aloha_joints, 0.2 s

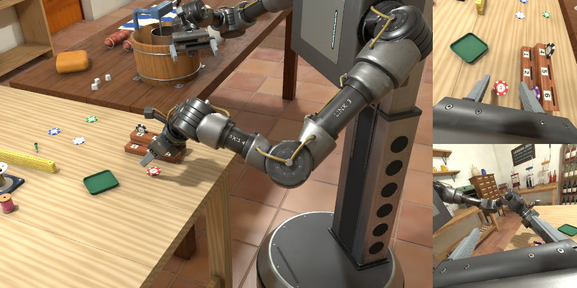R joints 26 51 -18 122 -47 27 -115, 442 -161 258, 11 99 -7, 99 -11 -3, 110. L joints 50 15 -47 87 -63 -42 -107, 626 15 56, 46 -48 -75, -73 -69 0, 63. Torso joints 738. Camera 732 1064 776, -22 -80 -55, -96 29 -4
[0.868, 0.260, -0.817, 1.522, -1.103, -0.728, -1.869, 0.57, 0.452, 0.895, -0.314, 2.131, -0.816, 0.465, -2.009, 1.00, 0.738]

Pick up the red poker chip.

[0.863, 0.263, -0.818, 1.522, -1.092, -0.725, -1.879, 0.57, 0.452, 0.894, -0.315, 2.131, -0.816, 0.464, -2.008, 1.00, 0.738]
